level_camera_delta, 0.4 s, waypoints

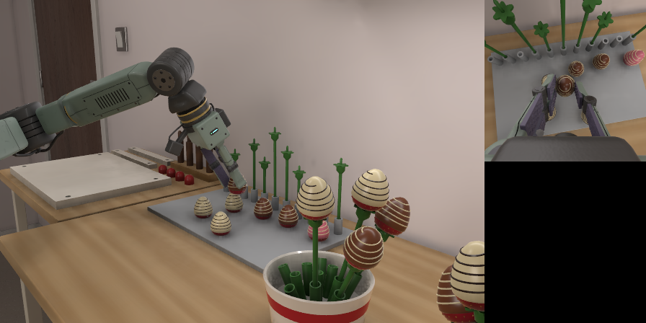R -21 257 912, 44 87 24, 49 0 -87, 31. Base. Camera 358, 0 24 97, 100 1 0

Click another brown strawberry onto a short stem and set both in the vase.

R491424646500500500496 B500500500
